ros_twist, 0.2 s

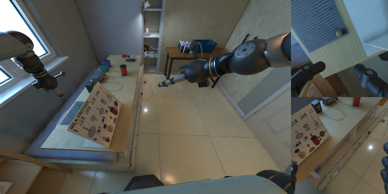R 480 -169 498, 64 44 -63, 57 -82 0, 126, tips 0 -75 145, 23 74 147, 0 74 147, -23 74 147. L 607 464 320, 1 0 -100, -64 -77 -1, 43, tips 0 31 144, 23 -100 131, 0 -29 146, -23 -102 130. Base. Camera 136 -9 741, 70 -7 -71, -10 -99 0

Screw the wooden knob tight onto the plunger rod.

right_twist: {linear: {x: 0.000, y: -0.003, z: 0.000}, angular: {x: 0.00, y: 0.00, z: 0.00}}
right_gripper: {position: 0.126}
right_thumb: {thumb_x: 0.000, thumb_y: 0.000, thumb_z: 0.000}
right_index: {index_x: 0.000, index_y: 0.000, index_z: 0.000}
right_middle: {middle_x: 0.000, middle_y: 0.000, middle_z: 0.000}
right_ring: {ring_x: 0.000, ring_y: 0.000, ring_z: 0.000}
left_twist: {linear: {x: 0.003, y: -0.001, z: -0.148}, angular: {x: 0.00, y: 0.00, z: 0.00}}
left_gripper: {position: 0.043}
left_thumb: {thumb_x: 0.000, thumb_y: 0.000, thumb_z: 0.000}
left_index: {index_x: 0.000, index_y: 0.000, index_z: 0.000}
left_middle: {middle_x: 0.000, middle_y: 0.000, middle_z: 0.000}
left_ring: {ring_x: 0.000, ring_y: 0.000, ring_z: 0.000}
cmd_vel: {linear: {x: 0.000, y: 0.000}, angular: {z: 0.00}}
